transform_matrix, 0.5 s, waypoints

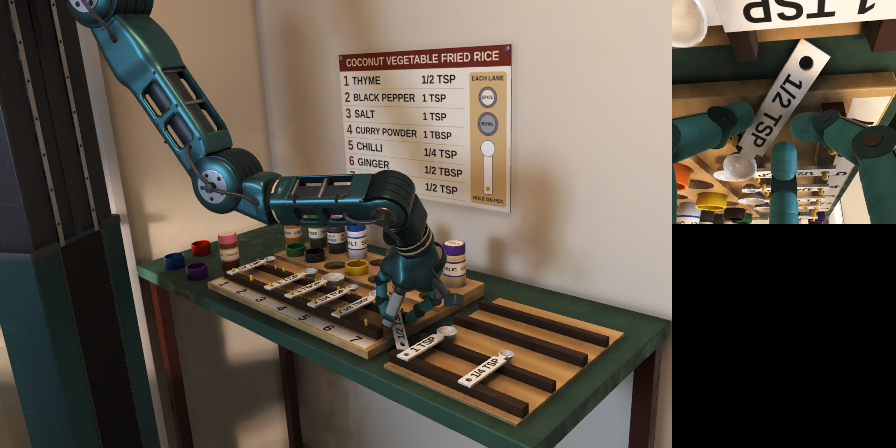R 492 43 47, -37 26 -89, -86 -46 23, 23, tips 0 -32 152, 12 7 152, -12 7 153. Base. Camera 703 -850 479, -30 91 -28, 95 29 -7
matrix: 0.347 -0.861 -0.372 0.492 -0.852 -0.455 0.257 0.043 -0.391 0.228 -0.892 0.047; gripper: 0.023; thumb: 0.000 -0.032 0.152; index: 0.012 0.007 0.152; middle: -0.012 0.007 0.153
base: 0.000 0.000 0.000

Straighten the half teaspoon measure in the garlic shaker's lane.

matrix: 0.347 -0.861 -0.373 0.488 -0.853 -0.455 0.257 0.046 -0.391 0.228 -0.892 0.038; thumb: 0.000 -0.031 0.152
base: 0.000 0.000 0.001
